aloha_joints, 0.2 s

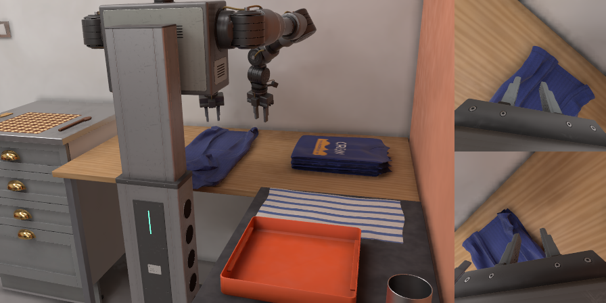R joints 90 19 -122 89 -51 -14 3, 594 -169 108, 27 3 -96, -39 -91 -13, 40. L joints 87 -2 -125 68 -55 -5 7, 615 67 88, 25 6 -97, 39 -92 4, 39. Torso joints 841. Base. Camera -1286 -639 628, 89 30 -33, 31 -95 -4
[1.520, -0.038, -2.188, 1.180, -0.966, -0.082, 0.119, 0.36, 1.568, 0.329, -2.129, 1.550, -0.891, -0.240, 0.055, 0.36, 0.841, 0.000, 0.000, 0.000]

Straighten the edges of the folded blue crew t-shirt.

[1.465, -0.070, -2.167, 1.045, -0.937, -0.092, -0.096, 0.36, 1.551, 0.307, -2.158, 1.477, -0.817, -0.223, -0.108, 0.36, 0.841, 0.000, 0.000, 0.000]
